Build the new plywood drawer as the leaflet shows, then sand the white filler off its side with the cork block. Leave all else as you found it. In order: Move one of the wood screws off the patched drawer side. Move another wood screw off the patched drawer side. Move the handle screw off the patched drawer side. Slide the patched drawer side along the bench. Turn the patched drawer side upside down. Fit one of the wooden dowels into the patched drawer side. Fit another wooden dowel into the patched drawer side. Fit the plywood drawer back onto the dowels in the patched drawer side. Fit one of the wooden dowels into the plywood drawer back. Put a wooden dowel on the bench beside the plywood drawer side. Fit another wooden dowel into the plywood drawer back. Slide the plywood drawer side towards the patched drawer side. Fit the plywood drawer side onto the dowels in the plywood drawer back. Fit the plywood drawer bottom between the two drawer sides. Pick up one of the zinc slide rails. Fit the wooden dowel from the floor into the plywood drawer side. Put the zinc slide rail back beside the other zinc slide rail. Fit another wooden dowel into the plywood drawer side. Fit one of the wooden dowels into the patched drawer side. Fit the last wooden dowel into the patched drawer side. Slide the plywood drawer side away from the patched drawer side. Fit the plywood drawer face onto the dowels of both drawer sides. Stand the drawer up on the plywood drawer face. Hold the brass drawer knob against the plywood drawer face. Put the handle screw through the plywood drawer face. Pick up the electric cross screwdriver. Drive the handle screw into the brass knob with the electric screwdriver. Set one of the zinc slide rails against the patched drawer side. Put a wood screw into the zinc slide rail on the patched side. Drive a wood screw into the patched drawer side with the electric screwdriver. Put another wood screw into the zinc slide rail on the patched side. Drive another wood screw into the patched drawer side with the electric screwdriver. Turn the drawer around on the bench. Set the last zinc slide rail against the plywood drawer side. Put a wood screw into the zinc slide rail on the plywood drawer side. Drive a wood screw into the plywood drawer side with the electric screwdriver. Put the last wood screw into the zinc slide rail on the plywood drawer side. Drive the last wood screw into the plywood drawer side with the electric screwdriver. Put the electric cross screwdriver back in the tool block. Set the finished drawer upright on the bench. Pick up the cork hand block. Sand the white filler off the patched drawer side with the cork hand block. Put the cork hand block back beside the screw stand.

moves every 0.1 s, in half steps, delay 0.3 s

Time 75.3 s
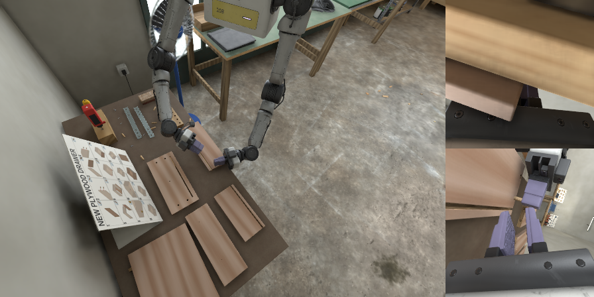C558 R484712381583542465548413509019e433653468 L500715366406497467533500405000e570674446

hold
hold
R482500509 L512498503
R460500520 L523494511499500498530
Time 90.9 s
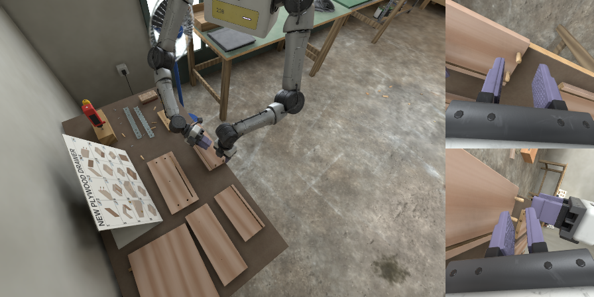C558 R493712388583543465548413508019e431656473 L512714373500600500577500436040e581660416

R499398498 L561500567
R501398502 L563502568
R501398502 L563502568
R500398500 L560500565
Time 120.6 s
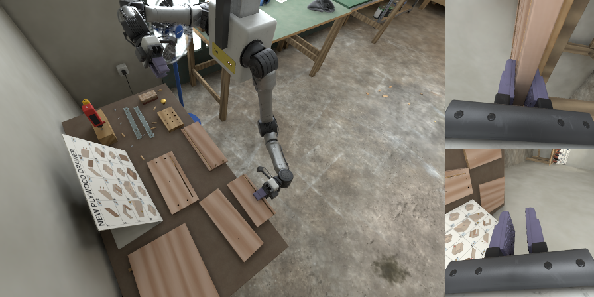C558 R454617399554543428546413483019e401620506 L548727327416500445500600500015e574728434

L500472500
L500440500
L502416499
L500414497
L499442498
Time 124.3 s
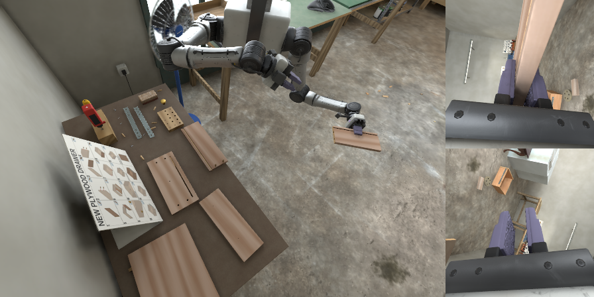C558 R570617393589543487545413520019e457620432 L686709409479500402500600500015e635727505

R467556489455462526500 L406478477558526515500
R463562487450460529500 L397474474563528515500
R462562486449460528500e491518502 L394472474566528516500e589448462
R461562484449458528500e490514503 L393472477567528517500e586446434
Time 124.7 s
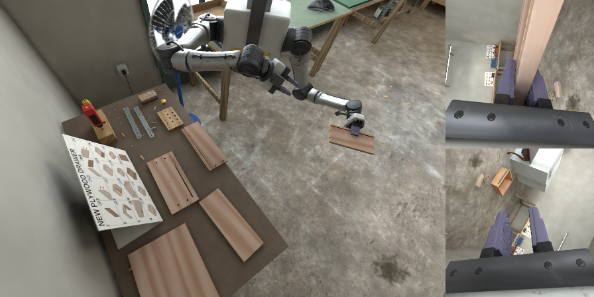C558 R567623392587548491548421539031e456625431 L677707406471519406496598521015e642723509

R462560486447458529500 L395470478567530517500
R462562486447460529500 L396468480567530517500
R464560484451462528500 L397464479566528516500
R469548485461468524500 L397464481566528516500
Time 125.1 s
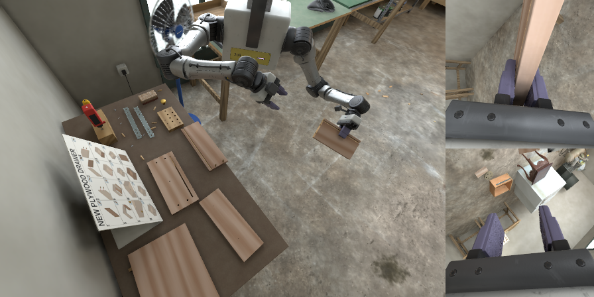C558 R558636389577563495543454578050e455630431 L654702401449554433494575565015e660713503

R478534491470476517500 L399462480565528517500e506450374
R488518497484488509500 L400460479558526515500e493452379
R494506499495496504500 L398458476547520513500e484458390
L401460473529512509500
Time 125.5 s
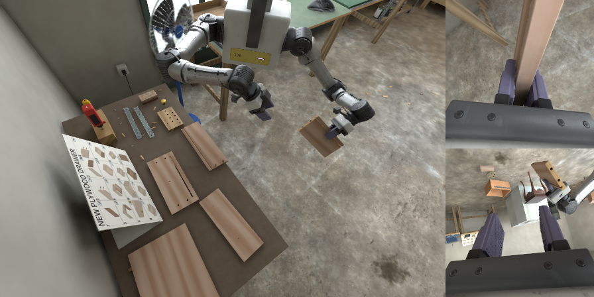C558 R551649386566575490523492597050e452633432 L632696397432570478505534594015e672699480

L401462471514506505500
L399462467
L398462466
L399460467
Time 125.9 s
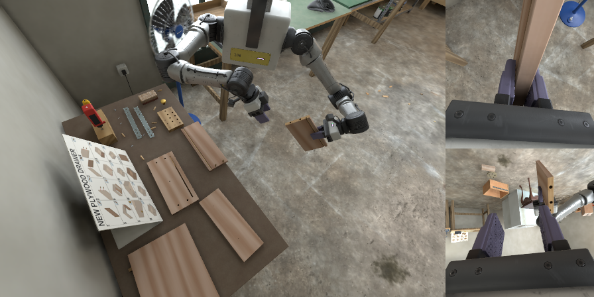C558 R549651385563577489518500598050e452633432 L611688392426566512517502599015e668691457

L402462468
L420468472
L443476480
L470486490
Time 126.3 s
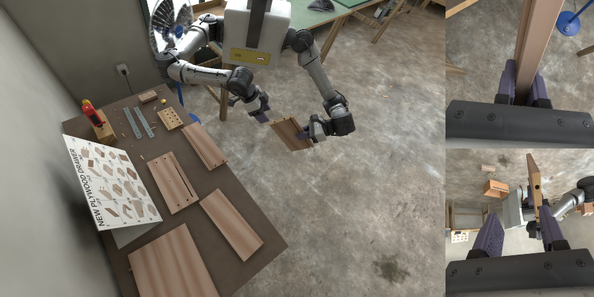C558 R549651386563577489518500598050e452633432 L589680385426565514518499598015e656691441

hold
hold
hold
R506510498500500497500
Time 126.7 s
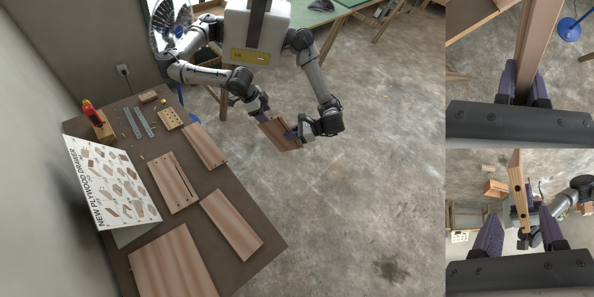C558 R549651386563577488518500598050e452633432 L576675381425565514518500598015e647690433

R513520498499500496500
R520530497499500496500
R525532497499500496500e509516496
R526532495 L500498500e496504501
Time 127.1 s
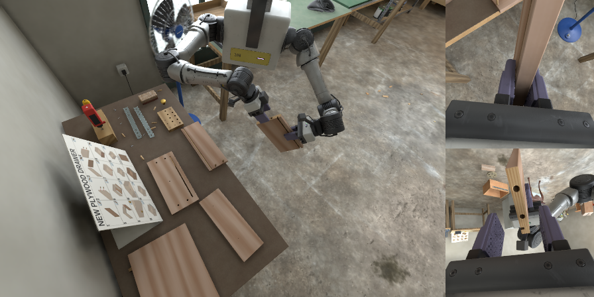C558 R550652385564576489518500598050e452634432 L576675381425565514518500598015e647690433

R526530495
R526532495
R525528494
R527532493e522510493
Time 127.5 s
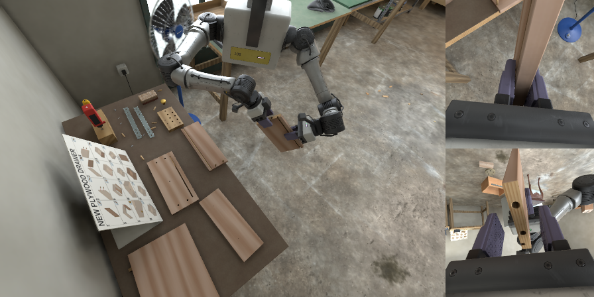C558 R555658385566574488518500598050e454638431 L576675381425565514518500598015e646690433

R526528495e522508493
R515516497e510504497
hold
hold
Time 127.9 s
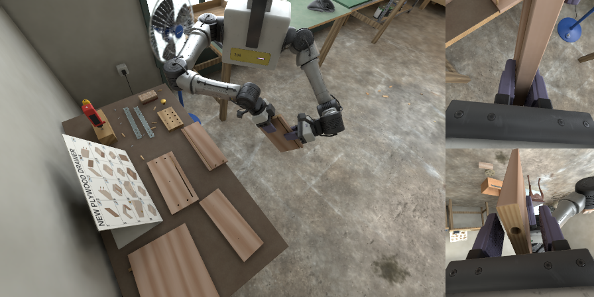C558 R560665384566574488518500598050e459641429 L576675381425565514518500598015e646690433

R500498500498502501460
R502500499498500501460
R500500500500500500460
hold
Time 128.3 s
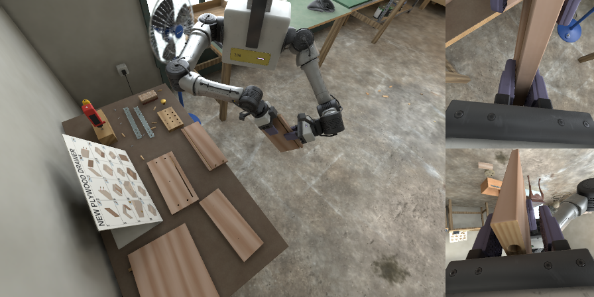C558 R562667383566574488518500598050e461642429 L576675381425565514518500598015e646690433

hold
R500500500500500500460
R502500499500500500467
hold
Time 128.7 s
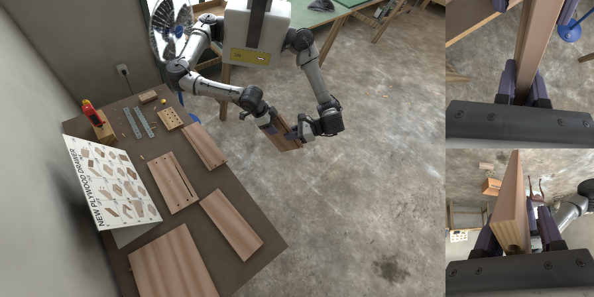C558 R562667383565575488518500598042e461642429 L576675381425565514518500598015e646690433

hold
hold
hold
hold
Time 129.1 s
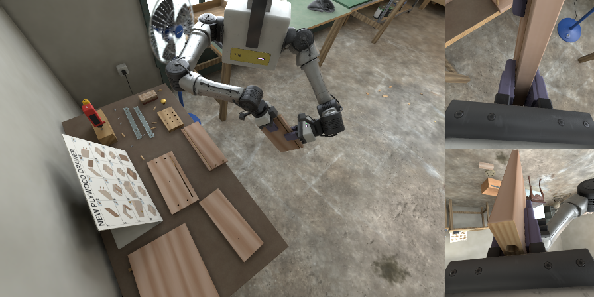C558 R563667384565575488518500598015e461642429 L576675381425565514518500598015e646690433

L500500500500500500520
hold
hold
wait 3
L510490497
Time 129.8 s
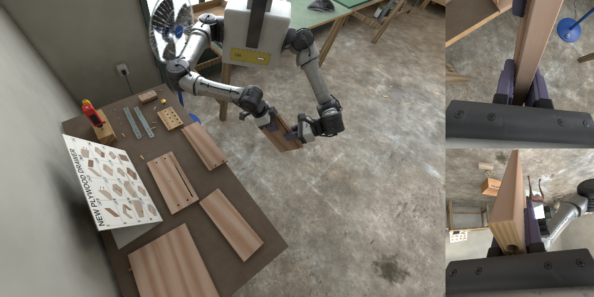C558 R562667383565575488518500598015e461642428 L576675381425565514518500598022e646690433

L532472494
L547458490
L552454489e536460498
L540466493501500502500e538460502
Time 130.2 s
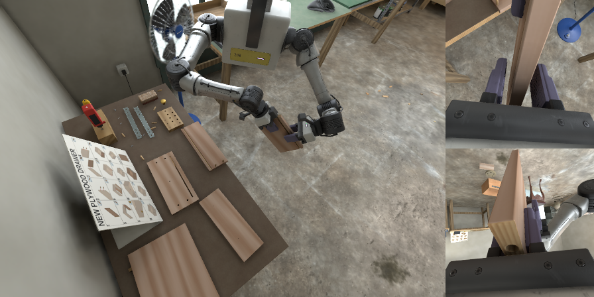C558 R562667383565575488518500598015e461642428 L577675381425565514518500598035e646690433

L520482497
L504496499
hold
hold
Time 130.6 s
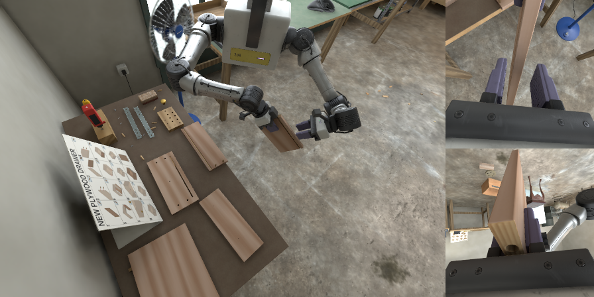C558 R563667383565575488518500598015e461642428 L586666379425565514518500598035e653682432

hold
R489498495504514499500 L494508495487508502500
R474500492511528502500 L483516490471516504500
R456502488518544504500 L472526486456526508500
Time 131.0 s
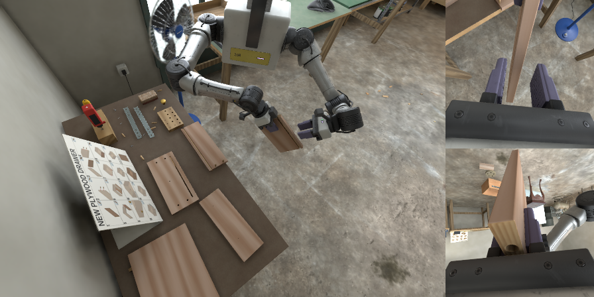C558 R562667383565575488518500598015e461642428 L587666379425564514518499598035e653682432

R447502482524558505500 L467532482444534509500
R443502480525564504500 L466536480439538508500
R443502483525564504500e477466509 L467534482438538506500
R443502483525564504500 L468534484438538506500
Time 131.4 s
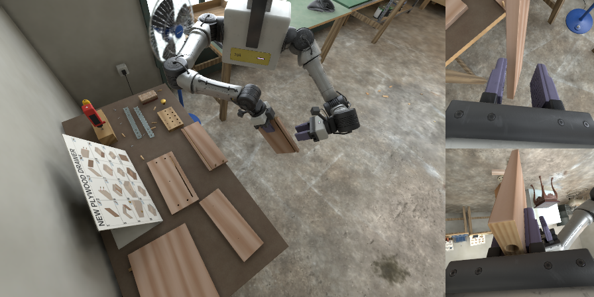C558 R558668382561577481537493593015e458639429 L584669377424564510529519594035e651684432

R443502483525564504500 L467534485436538505500
R442504485526564505500 L467534485437536502500
R442502485526564505500 L469532485438536501500
R442502485525564504500e494478505 L471530487437536499500
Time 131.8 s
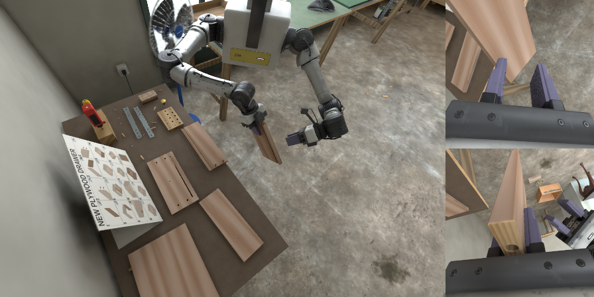C558 R545668378546584471576481563015e453633432 L577676373422563503550558564035e647690433

R442502485525564504500e494480505 L469530488436536497500
R442502485525564504500e500480503 L470532490436536497500
R443504487526564505500e502482503 L471530491436536497500
R445502489525564507500 L470530492436536495500
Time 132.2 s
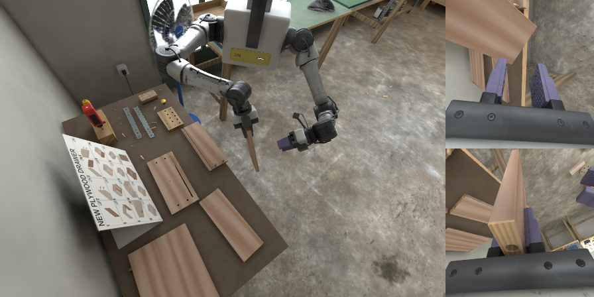C558 R534669375530590470595476522015e451628433 L571682371422562496560577523035e643694434

R445500489524564505500 L470528492437536492500
R443502487525564504500 L472526493437536492500
R445502489525562504500 L472526496436536490500
R451506491522556506500 L472526496436534490500
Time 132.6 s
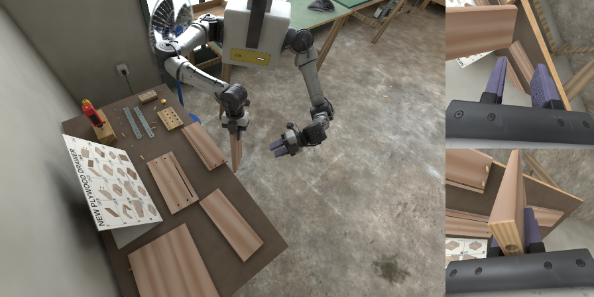C558 R520670372511597479592482466015e451625433 L563690368421560487560571463035e640698436

R460510492519546506500 L472526499436534490500
R476520495511528502500e505504496 L472524499436534487500
R490528497504512499500 L473522500436532487500
R496520498501504502500 L473522500436532487500
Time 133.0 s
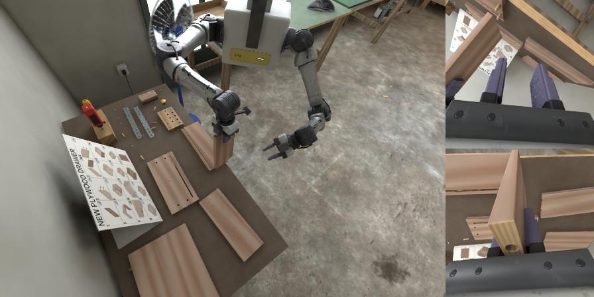C558 R509671370502600494567495426015e453625433 L557696367421557480548539422035e638701437

L474522502435532486500
L472520503435532486500
L472520503435530483500
R500498500 L474518505435530483500
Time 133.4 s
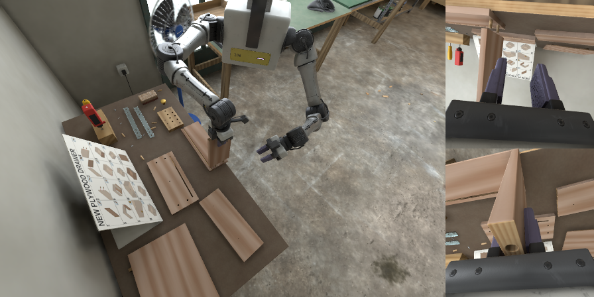C558 R505676369500600500556500417015e453627432 L551701367420553473528493404035e637703439

L473516507435530483500
L473516507435528483500
L473516507437528482500
L474516509436528480500
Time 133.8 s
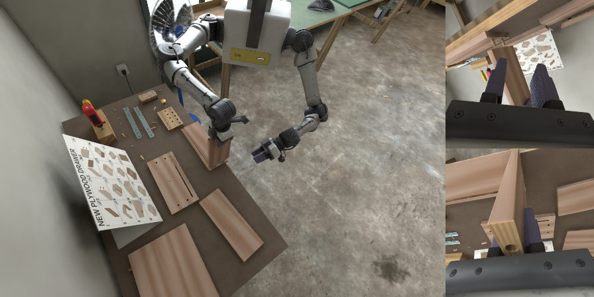C558 R505676369500600500556500417015e453626432 L545705368419549467502446416035e637704440

L474514509436526480500
L474512512433526480500
L472510513433526480500
L473510515435524479500
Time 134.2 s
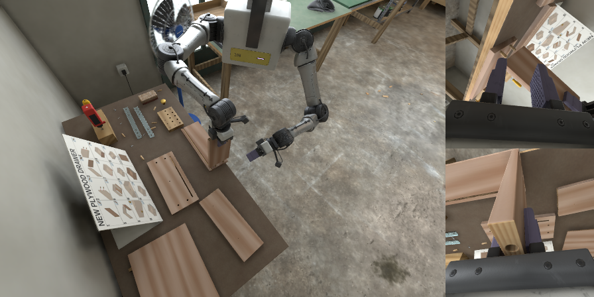C558 R505676369500600500556500417015e453626432 L540708369418544463481418446035e637704440

L473510515439522481500
L478508514449518485500e497500500
L484506509462514488500
L492502506480508493500
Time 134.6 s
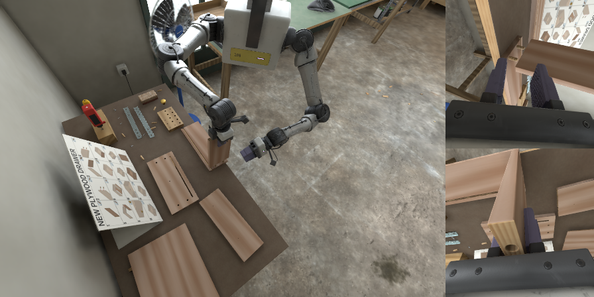C558 R505676369500600500556500417015e453626432 L533711372417536458459409503035e638703439

L498500501493502498500
hold
hold
hold
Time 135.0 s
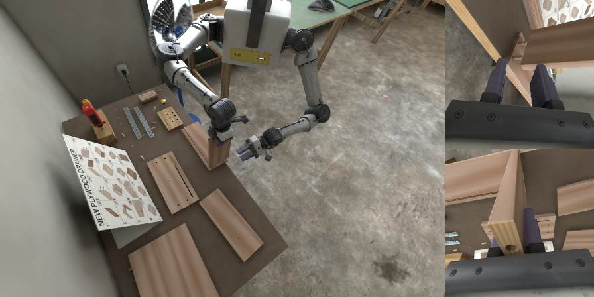C558 R505676369500600500556500417015e453626432 L530712375415532457453418533035e637703439

hold
R499496498 L499498498
hold
hold
hold
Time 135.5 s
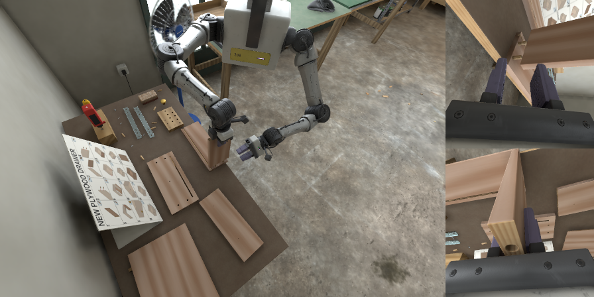C558 R505676369500600500556500417015e453626432 L530713375415531457453418533035e637703439

R499500498
R499504498
R499508498
R502510499
R502510499
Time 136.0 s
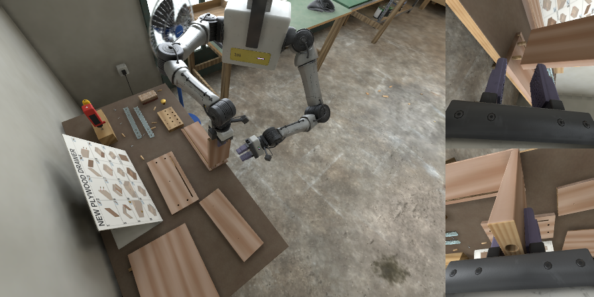C558 R505676369500600500556500417015e453626432 L530712375415531457453418533035e637703439

R500510500
hold
hold
R500508500
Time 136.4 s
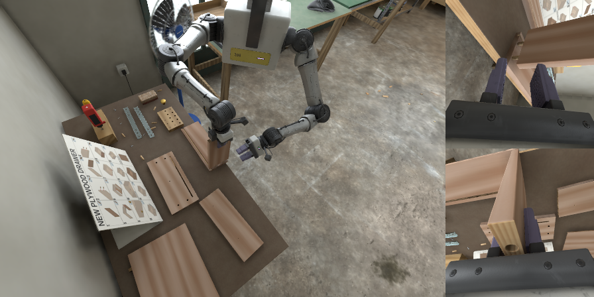C558 R505678369500600500556500417015e453628432 L530712375415531457453418533035e637703439

R500514500
R500520500
R501522502
R501522502
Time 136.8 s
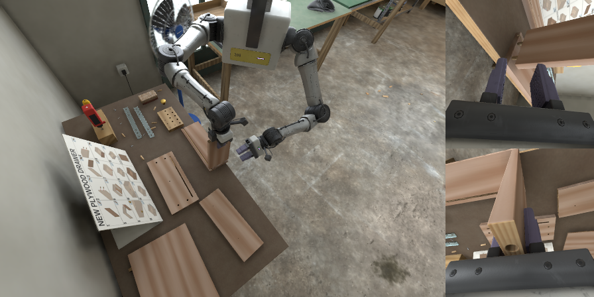C558 R505679368500600500557500418015e453628432 L530712375415531457453418533035e637703439

hold
hold
R500510503
R500500503498500501525 L501500502
R500498503
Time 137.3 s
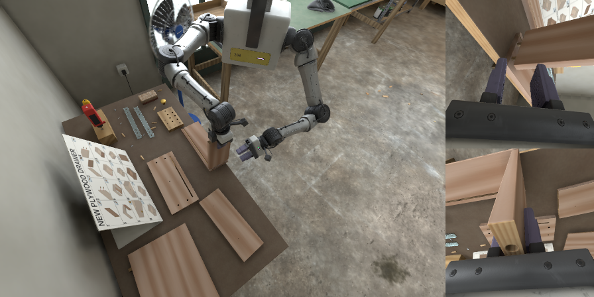C558 R505679368500600500557500418015e454628432 L530712374415531457453418533035e637703439

R500498500
R500498500500500500500
hold
hold
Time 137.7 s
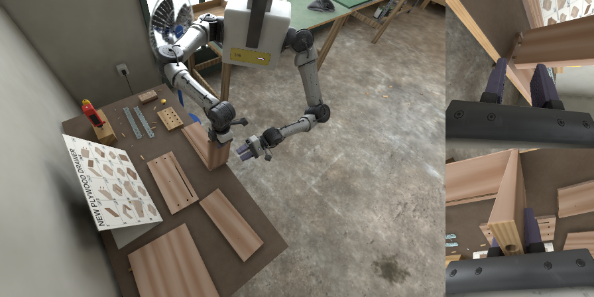C558 R505679369500600499557500418015e453628432 L530712375415531457453418533035e637703439

hold
hold
hold
hold
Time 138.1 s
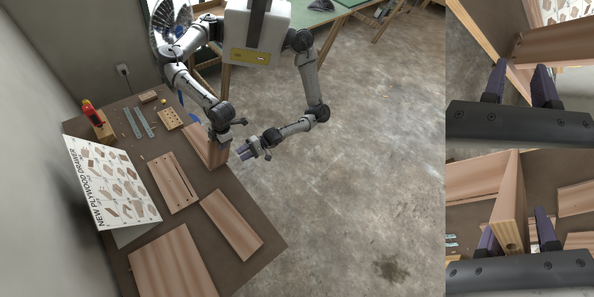C558 R505679369500600500556500417040e453628432 L530712374415531457453418533035e637703439

hold
hold
R500502500
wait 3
R500496500 L500496500
R500486500e500482500 L500486500e498488501
R500470500e500466500 L500470500e498470501
R499456498e500456500 L499456498e500458500
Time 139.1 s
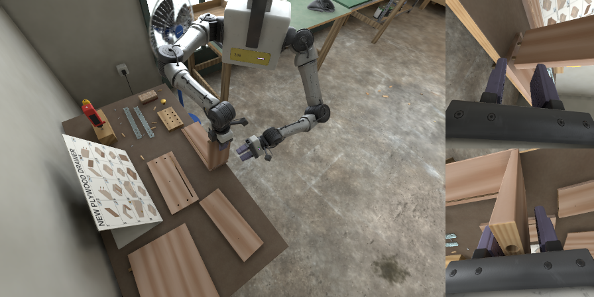C558 R505679369499600500557500418040e453628432 L530712375415531457453418533035e637703439

R499448498e500454500 L500448497e500456497
R500452500e500456500 L500452500e502458499
R501458502e500460500 L500458500e500458500
R501460502e502460499 L500460500e500458500
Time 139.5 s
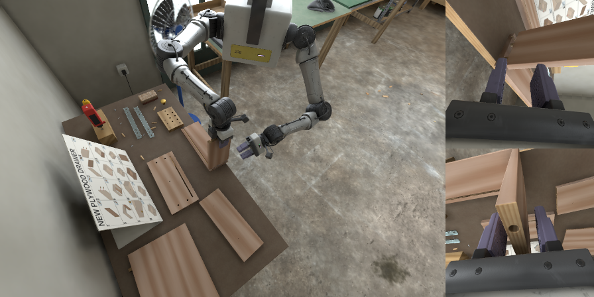C558 R505674369499600499557500418040e453622432 L530708375415531457453418533035e637697439

R500460500e502458499 L500460500e500460500
R499460498e502460499 L500460500e501460502
R500460500e500460500 L500460500e501460502
R500460500e500460500 L500460500e500460500
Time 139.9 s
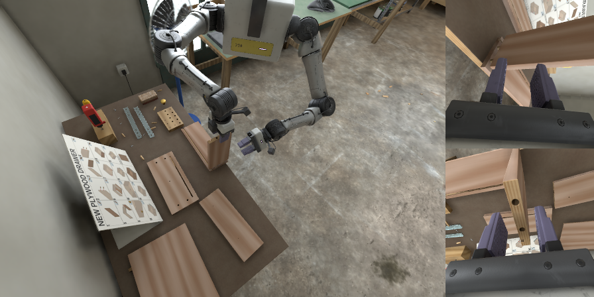C558 R505663369499600500557500417040e453613432 L530696374415532457453418533035e637688439

R500466500e500462500 L500466500e501462502
R500476500e502470499 L500476500e500466503
Le500482503
hold
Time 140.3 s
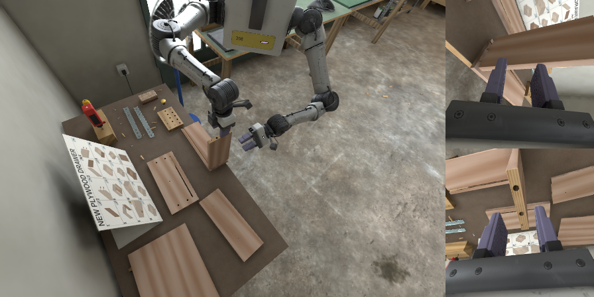C558 R505655369499600500557500418040e453604432 L530688374415531457453418533035e637680439

hold
hold
hold
R502500499501508487460 L499478498485498503465
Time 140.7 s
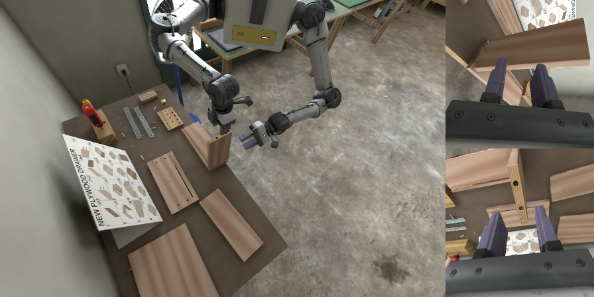C558 R505652369500600500557500418040e453601432 L530685374415532457453418533035e637675439

R503504498501516472500 L496456498470496507500
R502506496503524453500 L492432499455498510500
R504506495501532440500 L489416498443504514500
R504504492501536434500 L489408498436512515500
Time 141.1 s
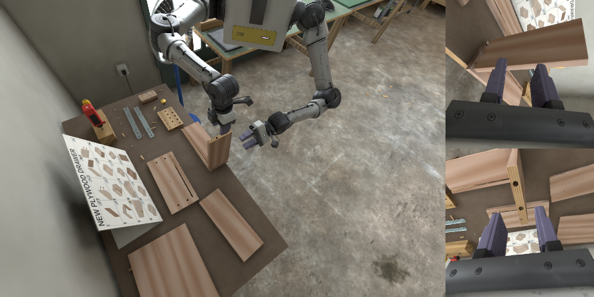C558 R505652368503600500555498416040e452601432 L530683374415529456453419536035e637676440

R506502491501534434500e442564535 L488408501437520512500
R505502489500534433500e446564537 L484414502440526507500
R503502490500536433500 L478428501444532501500
R500502490503536433500 L456458500446540495500e480368408
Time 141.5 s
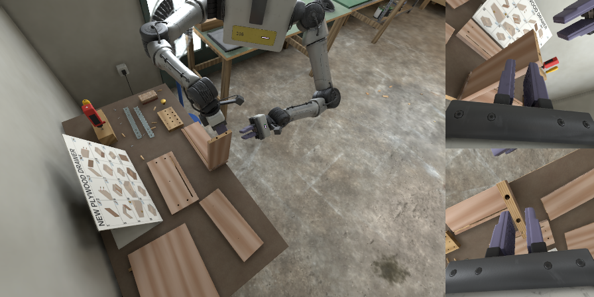C558 R506653368541591496531482407013e441612437 L527666374412503452462435566011e638674438

R500498490503534433500 L434486499451544487500e441380417
R497498490500534433500 L423504500455544479500e416388426
R495498489500536433500 L429508498461542477500
R495500489501536434500 L454518499473530480500
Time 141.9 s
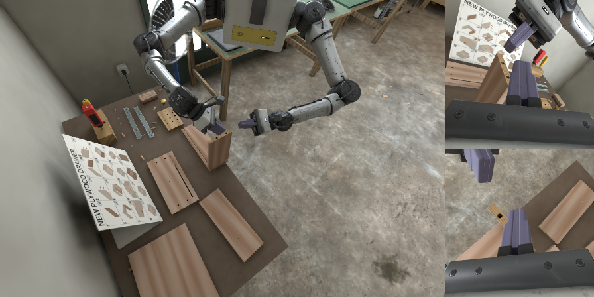C558 R507653365577562481495477403000e431627445 L522652374404485477482470594000e639650421

R495502489501534437500 L480528500486514488500
R496516495501524454500 L494522502496504495500
R498528497501514472500
R498518497 L499500498
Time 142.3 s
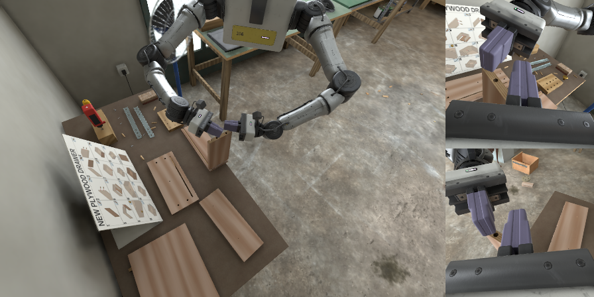C558 R506652363589521460461489408000e428646455 L508653374400497508508498600000e622630408

R500506497499502496500 L499500498500500500500
hold
L500500500
R501502502 L500502500
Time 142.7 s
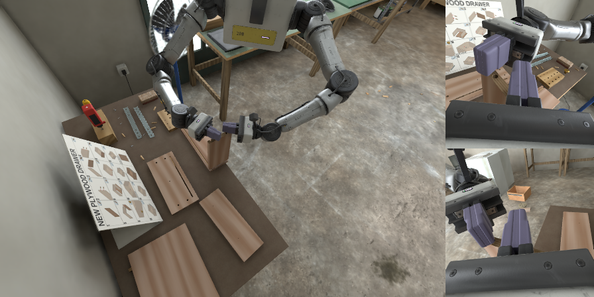C558 R505656362586500449449500414000e432659460 L507656374401500510510500599000e620631408

R501512502 L500512500
R501522502 L501522502
R501526502 L501524502
R501522502 L500520500
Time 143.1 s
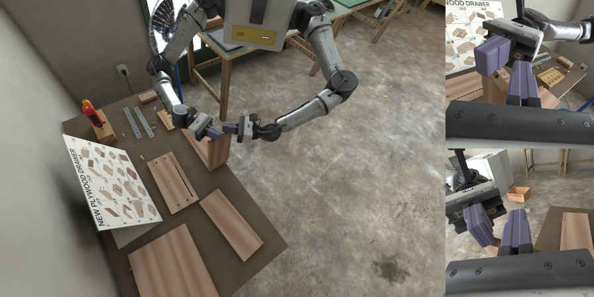C558 R505657362586500449449500414000e432660460 L507657374401500510510500599000e620631408

R501524502501500502500 L500526500
R502528506 L501532504
R502526506
hold
